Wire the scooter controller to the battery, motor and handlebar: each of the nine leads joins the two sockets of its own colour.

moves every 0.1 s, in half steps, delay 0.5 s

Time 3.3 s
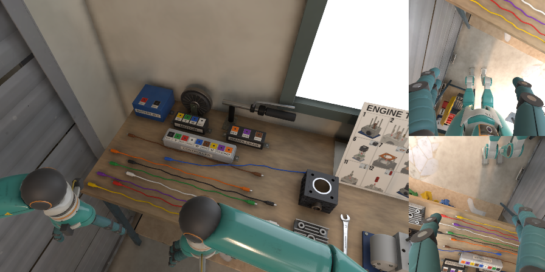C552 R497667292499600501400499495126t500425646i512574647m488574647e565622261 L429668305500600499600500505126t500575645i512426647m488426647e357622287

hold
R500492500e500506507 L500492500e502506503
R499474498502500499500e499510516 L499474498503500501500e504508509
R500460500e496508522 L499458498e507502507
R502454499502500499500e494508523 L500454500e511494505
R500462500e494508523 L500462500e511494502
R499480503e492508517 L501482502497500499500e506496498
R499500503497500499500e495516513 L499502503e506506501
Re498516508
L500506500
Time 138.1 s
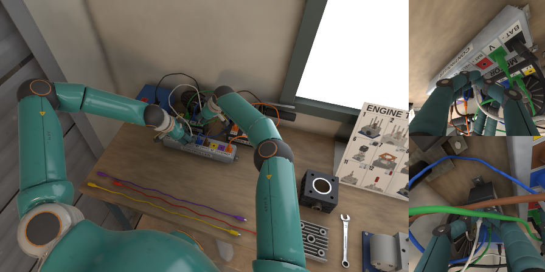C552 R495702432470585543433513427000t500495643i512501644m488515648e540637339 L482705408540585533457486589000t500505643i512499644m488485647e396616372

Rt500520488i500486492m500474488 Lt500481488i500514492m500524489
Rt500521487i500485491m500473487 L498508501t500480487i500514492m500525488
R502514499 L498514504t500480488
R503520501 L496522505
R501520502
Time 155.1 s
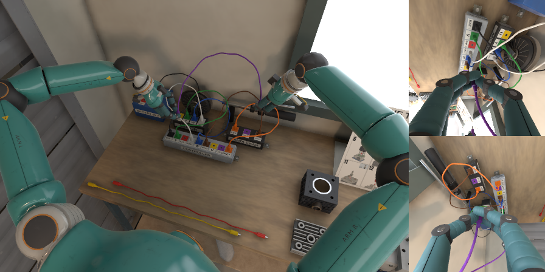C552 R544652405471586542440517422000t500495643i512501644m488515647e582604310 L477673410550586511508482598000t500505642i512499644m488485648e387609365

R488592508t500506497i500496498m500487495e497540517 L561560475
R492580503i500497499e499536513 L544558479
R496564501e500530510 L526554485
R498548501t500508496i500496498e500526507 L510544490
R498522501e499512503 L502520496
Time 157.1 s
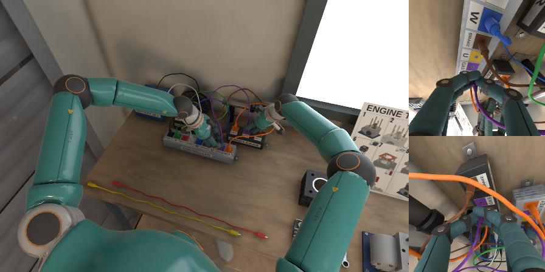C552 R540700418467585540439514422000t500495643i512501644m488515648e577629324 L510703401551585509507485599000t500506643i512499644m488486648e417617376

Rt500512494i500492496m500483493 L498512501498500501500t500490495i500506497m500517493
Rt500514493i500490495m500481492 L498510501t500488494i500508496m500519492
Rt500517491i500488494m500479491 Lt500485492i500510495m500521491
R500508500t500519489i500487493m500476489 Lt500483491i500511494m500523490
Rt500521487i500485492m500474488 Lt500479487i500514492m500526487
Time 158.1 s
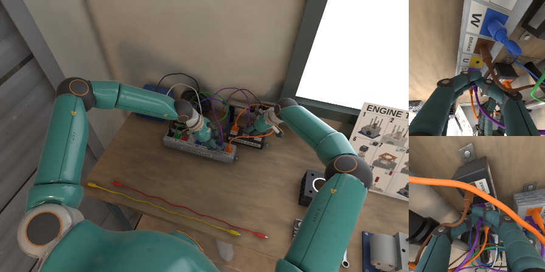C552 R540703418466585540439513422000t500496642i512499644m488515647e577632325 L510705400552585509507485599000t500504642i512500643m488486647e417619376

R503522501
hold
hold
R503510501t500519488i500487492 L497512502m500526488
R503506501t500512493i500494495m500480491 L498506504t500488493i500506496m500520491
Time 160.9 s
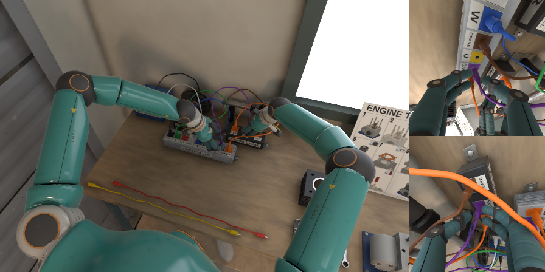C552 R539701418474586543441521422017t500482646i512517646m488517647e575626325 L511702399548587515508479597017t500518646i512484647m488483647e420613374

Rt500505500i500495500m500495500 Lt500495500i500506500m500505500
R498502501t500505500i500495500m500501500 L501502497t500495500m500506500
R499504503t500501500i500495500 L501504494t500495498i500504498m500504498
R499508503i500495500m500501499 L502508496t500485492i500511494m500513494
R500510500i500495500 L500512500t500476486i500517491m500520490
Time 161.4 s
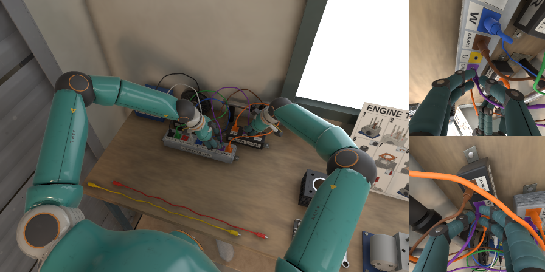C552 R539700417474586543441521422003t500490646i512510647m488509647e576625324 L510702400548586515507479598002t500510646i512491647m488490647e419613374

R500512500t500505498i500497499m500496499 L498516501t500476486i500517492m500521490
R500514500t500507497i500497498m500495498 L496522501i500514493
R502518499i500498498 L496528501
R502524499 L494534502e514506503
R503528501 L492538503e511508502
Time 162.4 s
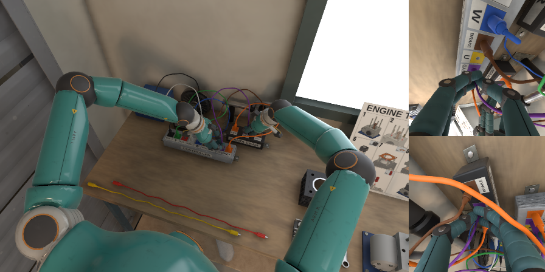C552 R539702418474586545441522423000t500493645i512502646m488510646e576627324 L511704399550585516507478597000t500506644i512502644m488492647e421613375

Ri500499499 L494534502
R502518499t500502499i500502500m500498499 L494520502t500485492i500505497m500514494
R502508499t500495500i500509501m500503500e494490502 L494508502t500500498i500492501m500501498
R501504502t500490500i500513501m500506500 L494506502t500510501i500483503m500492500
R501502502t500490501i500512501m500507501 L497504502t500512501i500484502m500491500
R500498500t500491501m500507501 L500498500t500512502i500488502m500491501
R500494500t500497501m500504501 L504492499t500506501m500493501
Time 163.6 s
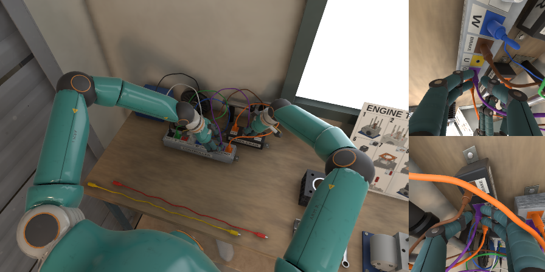C552 R539702418474586543441521422017t500482645i512516647m488517646e576625325 L510704400548586515508479597017t500518646i512485646m488483647e420613374

hold
hold
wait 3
R503486493t500499500i500502500m500502500 L493484497t500502500i500498500m500499500
R507468485 L484466494
R509454474498500497500i500501500 L473452492501502504500t500501500
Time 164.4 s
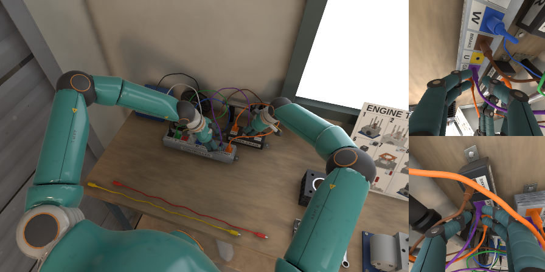C552 R539700418474586543441521422017t500482646i512517647m488516647e576625324 L510703399548586515508479597017t500518645i512484647m488483647e421613374

R509452464493496493500 L462450490501504512500m500499500
R508452455487492485500e500450483 L452450487498508521500
R507456447480490478500e486444487 L445454484496510529500e484486491
R507462439477488474500e485448489 L440460483498510533500e488468482
R506468435477486474500e486454487 L434466482499512534500e494458477
R504476432476486475500e485460489 L435472479499512534500
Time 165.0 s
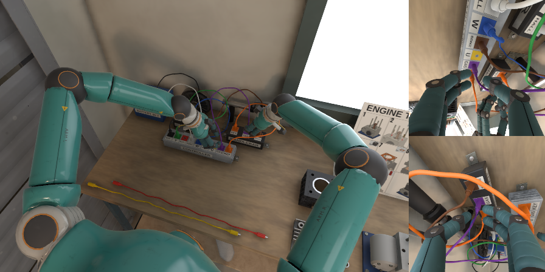C552 R541691412476588541442521421020t500481646i512518647m488518647e579618320 L505694398545588515510479597019t500519646i512482647m488482647e414607372

R503482430476488475500 L434478478497510534500
R500490430477488474500 L429486478497510534500
R500492430477488474500 L429490478499512534500
R498498426477488474500e478470496 L431494477499512534500
R498502426477486474500e474472498 L431498474498510536500
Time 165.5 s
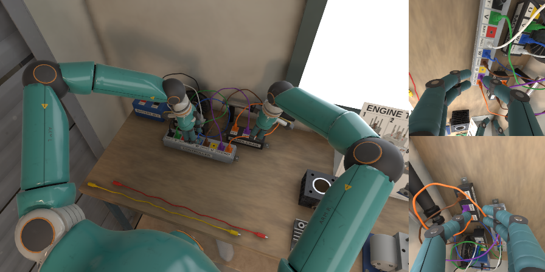C552 R543682395494598521456516412020t500481646i512518647m488518647e575604316 L488683394519598511525485596020t500519646i512482647m488482647e409599367

R499506428477486474500e474476501 L430504476498510536500
R497510429476488475500 L430508476499512534500e491504501
R496512430477488474500 L431510474498512533500
R494518429477488474500 L431516474497510534500
R497520429477488474500 L431518474499510534500
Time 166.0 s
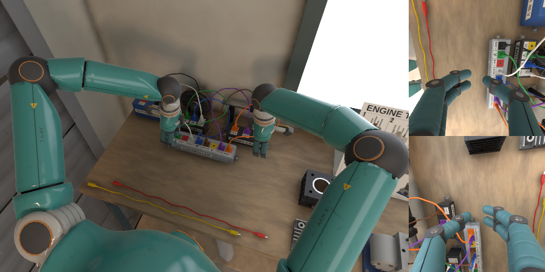C552 R543680375516599501470506405020t500481646i512518647m488518647e571596314 L467681387488599509538496592020t500519645i512482647m488482647e407594363

R497522432477488474500e460496520 L433522473499510534500e501518512
R495526433477488474500e454500525 L433526473498512536500e501524516
R493530434477488474500e453510527 L434532475498512533500e513518515
R496536435476488475500e452520533 L437536475498510533500
R496540437476488475500e446528537 L440540476499510534500
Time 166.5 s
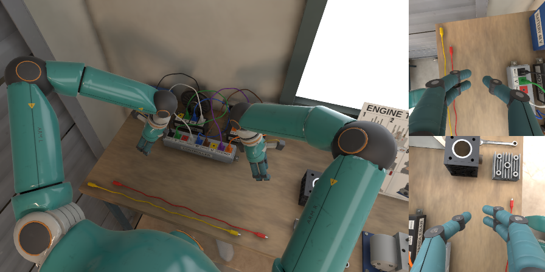C552 R543684355540590484481492402020t500481646i512518647m488518647e564593316 L447684381459591511547510588020t500519645i512482647m488482647e406594364

R495546440477488474500 L443546476499510534500
R494548446479488476500 L446550479498512533500
R498550455480488478500 L456552482497510531500
R498550465484490480500 L465550485499508527500
R499544474486492483500e452554528 L474546491500508522500
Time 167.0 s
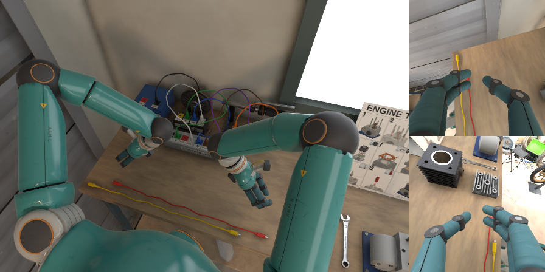C552 R542693336563573473489474404020t500481646i512518647m488518647e550596324 L429692374434573516550527582020t500519645i512482647m488482647e410600368

R499536484489494488500 L483538492499506516500
R499520491493496493500 L492520496498502508500
L499506498
L500500500
L500500500500500500500
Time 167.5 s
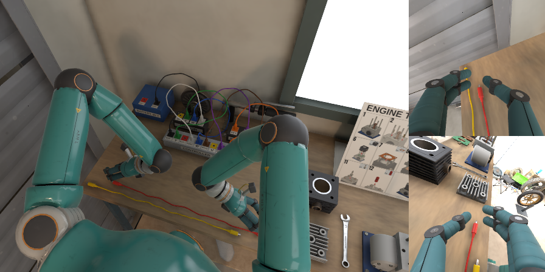C552 R542705325579553469491459409020t500481646i512518647m488518647e536611335 L417705370419553523549541577020t500519645i512482647m488482647e423613374

hold
hold
R500498500
hold
R501498502
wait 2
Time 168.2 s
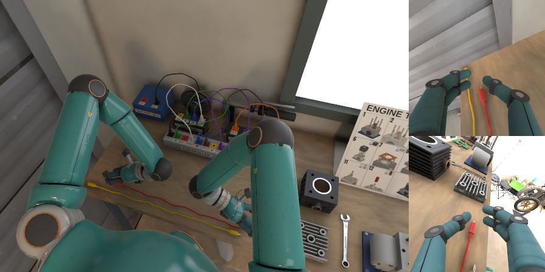C552 R542708324581550469492457410020t500481646i512518647m488518647e534615336 L416707369417550524548543577020t500519646i512482647m488482647e426616375

hold
R493512497500502500500t500502499i500498499m500499499 L505508494500502500500t500498499i500502499m500502499
R488524494t500506498i500495499m500496499 L512520489500504500500t500493498i500505498m500505498
R488532494500502500500t500502499i500498499m500499499 L513532486500504500500t500497499i500502499m500502499
R491536497500502500500t500506498i500495499m500496499 L510536490500504500500t500494498i500505499m500505499
R494534499t500498501i500501501m500500501 L507534493t500502501i500497501m500498501
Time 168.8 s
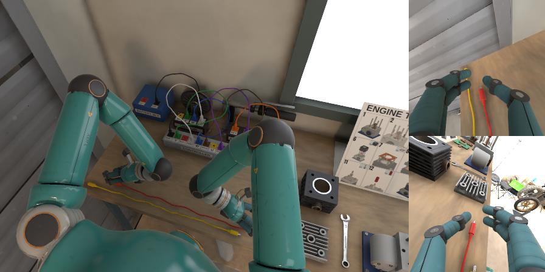C552 R542707324581550469492457410020t500481646i512518647m488518647e534614336 L416707369417550524548543577020t500519645i512482647m488482647e426616375

R498530497t500501500i500498500m500499500e489524505 L504532495500502500500t500498500i500501500m500501500e521526502
R499526498501502502500t500497502i500502501m500501501e488518504 L502526499t500504502i500498501m500498501
R500520500t500498501e497512502 L500520500i500499501
R500512500e501508502 Lt500503501
Rt500494502e499510503 L499510498
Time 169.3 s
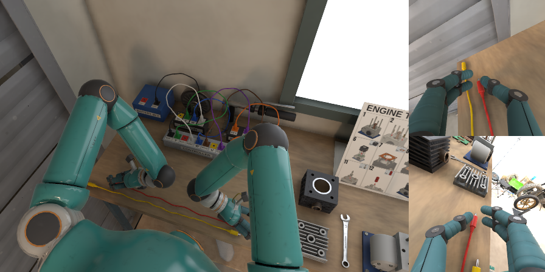C552 R539715323580550467490457410011t500486644i512514646m488515645e532622338 L418714367418550526550543575010t500514644i512486645m488486645e432624377

R498510497t500493503 Lt500505502
Rt500491503 Lt500507503
Rt500490504 Lt500508503
Rt500497503i500496500m500496500 Lt500502503i500504500m500504500
R498512497t500499503i500495500m500495500 L498510497t500500502i500505500
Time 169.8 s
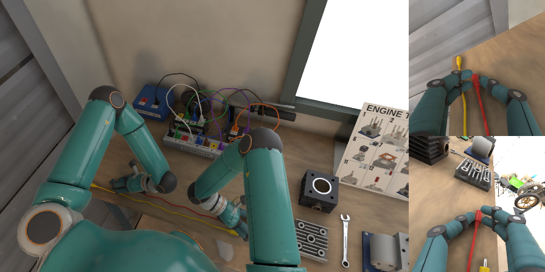C552 R539719323580550467489458410010t500488643i512515647m488516646e530625339 L419718367418549528551542575011t500513644i512484647m488485646e434627377

R498516497t500500502i500495500 L498514497t500499502i500505500m500505500
R498516494t500496502i500495500m500500499e507518503 L497516495t500503502i500505500m500499500
R498518494i500495500m500499499e515522504 L497516495t500505502i500505500
R498518494498500504500i500495500e515524504 Li500505500m500501499
R497518492498500504500t500499501i500497498m500495498e517522503 Li500505500
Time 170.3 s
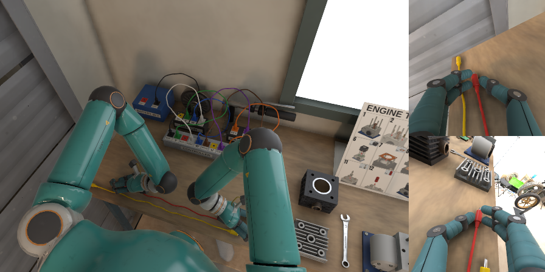C552 R539719323580550467489458410008t500489644i512514647m488515647e530625339 L419718367418549528551542575009t500512644i512485647m488486647e434627377

Rt500509496i500490494m500486495e514518503 Lt500499500i500504498m500506498
Rt500518490i500483490m500479491 Lt500489495i500511494m500514495
Rt500521488i500483491m500476490 Lt500480489i500517490m500522491
Lt500479487i500517490m500524489
Rt500518489 L498514494t500480488m500524490
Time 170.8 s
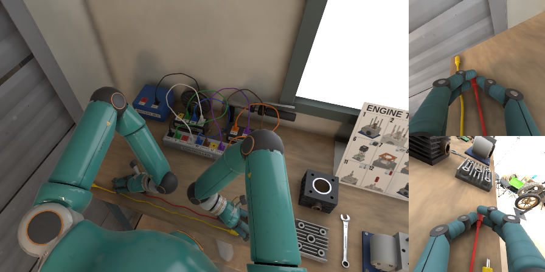C552 R539719324581549467489458410002t500493642i512507647m488517647e533627339 L419719367417549528551542575002t500508643i512492647m488484647e435628377

hold
R497512495 L498512494
R493494497 L501498494
R490470500505502507500 L503482498500496493500
R494446509511504512500 L506464508504492485500
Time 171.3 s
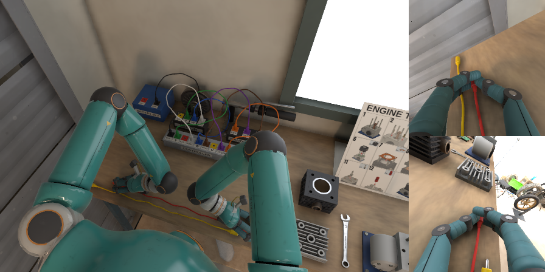C552 R539719323581548467489456411000t500497641i512500643m488516646e534628339 L419719367417549528550544575000t500504641i512500643m488484646e435628377

R496434515514506520500t500514492i500490495m500480492e543416475 L509454516505488475500t500486492i500510495m500520491e425444493
R495432521516508523500t500508496i500495498m500484494e553412468 L509454523506484469500t500491496i500505498m500516494e401446490
R494430526516510527500t500504498i500498499m500488496e561420458 L506454530506482467500t500495498i500502499m500512495e404450484
R496432529516510527500t500505498e565426453 L507456534506482467500m500512496
R498432533516508527500i500497498e564436449 L508458536505484468500t500493497i500504498
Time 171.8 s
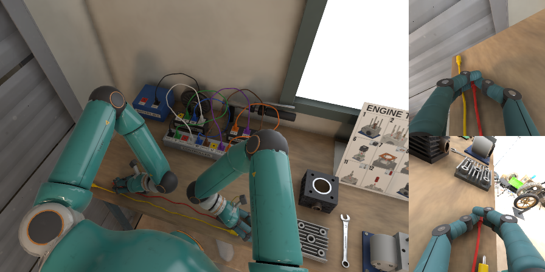C552 R538715323579552467490458410000t500496641i512500643m488516647e537621338 L419717367418551526550542575000t500503641i512500643m488484647e431623376

R497434538516508527500e561446448 L507460539505484468500
R496438539516508527500 L506462540505482468500
R498438543516508527500 L507462542506482467500
R499440544516510527500 L504466541507484468500
R497442546518510526500 L503466544507484468500
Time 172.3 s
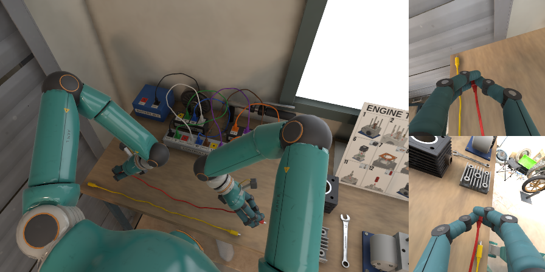C552 R537696331561574471491470405000t500495642i512502644m488515647e553600325 L422704375433573517548523585000t500505643i512498644m488484647e405609371

R497444548518508526500e536484461 L503468544505482468500
R495444549516508527500e531488464 L505468545505482468500
R495446552516508527500e528496471 L503470544506482467500
R495450552516508527500e526502477 L502472545506482467500
R491450554518508526500 L501470548506482467500
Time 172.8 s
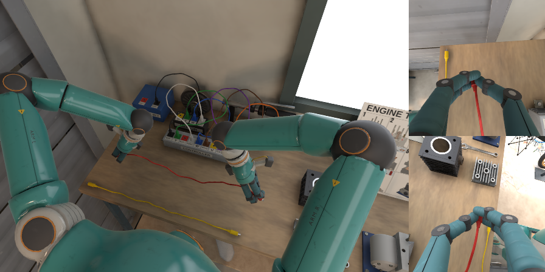C552 R535679342538591481489484402000t500494643i512501644m488515647e568592312 L425694386456589513538505593000t500505643i512498644m488484647e385605362

R490454556518510526500 L503472547506484467500
R489456558516510527500t500508497 L503474547506484467500
R488460560516508527500 L501476548505482468500
R483464560518508526500e506506501 L501476548505482468500
R480468562518508526500e503508505 L501478548506482467500
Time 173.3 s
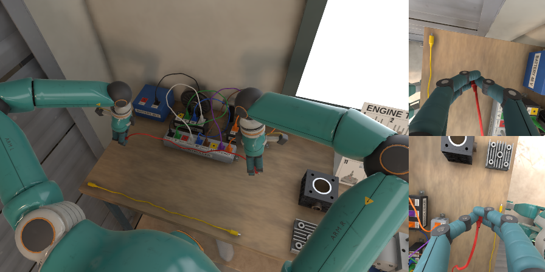C552 R534664357512599495484497401000t500494643i512501644m488515647e576590304 L427686398484598512520492598000t500505643i512498644m488484647e372608355

R474470561518508526500e502512511 L500478549506482467500
R470476562516508527500e502516513 L500480549506484467500
R465482563518508529500e499516516 L501480550506484467500
R462490560519510528500 L501482550506482467500
R455496558517510525500t500509495i500494498m500486495 L501480550506482469500
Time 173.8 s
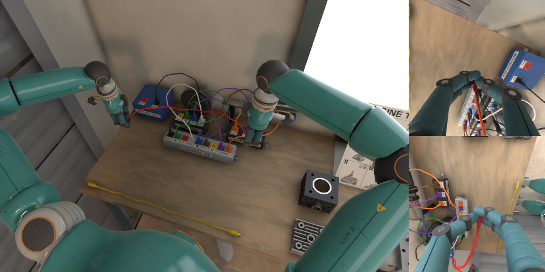C552 R529652373487599512475508403000t500495643i512502644m488516647e578593304 L428679411513598516500484599000t500505643i512498644m488484647e366611351

R440504561511506516500t500508496i500495498m500487495 L499478559505488479500
R426518565e440514558 L502480569
R417532562501500502500t500509496i500494498m500486495e427514560 L502484577
R415540553t500508496i500495498m500487495e428522557 L502490577
R417552542t500510495i500493497m500485494e433530551 L499502573
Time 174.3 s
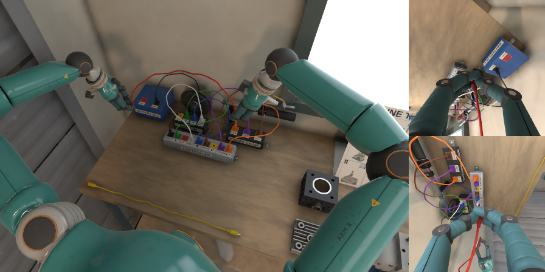C552 R520647391465589529464516408000t500495643i512502644m488516647e578598309 L429673425539589525478483596000t500505643i512498644m488484647e364614349

R419560534503500501500t500508496i500496497m500487495e439530542 L497516570
R425572525e444534539 L495542557
R435582518i500495498e451538534 L496562537
R449584511i500495498e462536526 L496568519t500492496
R465576505e474532518 L498558508e500516507
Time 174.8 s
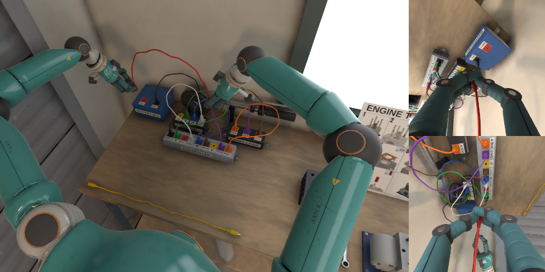C552 R499654407461586532462517409000t500495643i512501644m488516647e560604325 L430669445543586527474483595000t500505643i512498644m488484647e376614361

R481564501 L501548502
R490550500 L500538500
R496532498 L500524500
R499508498 L500506500
hold
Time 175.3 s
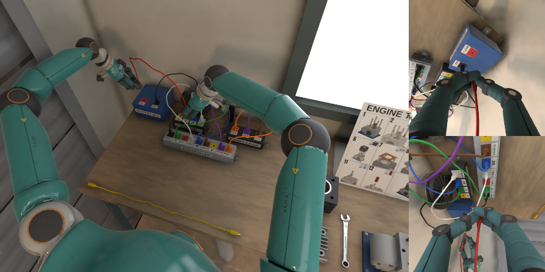C552 R481675412460586533462517409000t500495643i512501644m488516647e548613333 L429682456543586527474483595000t500505643i512498644m488484647e384622368

R502500499
hold
hold
hold
Ri500512501
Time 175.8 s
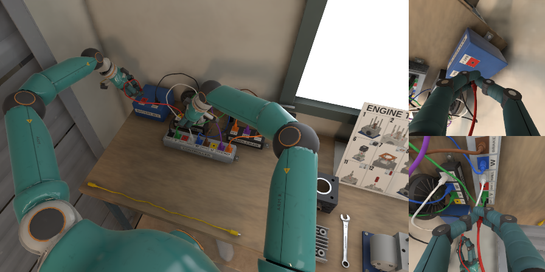C552 R479683412460586533462517409000t500495643i512501644m488516647e547616335 L429689456543586528474483595000t500505643i512498644m488484647e384623369

hold
Ri500512501
Ri500512502
hold
hold
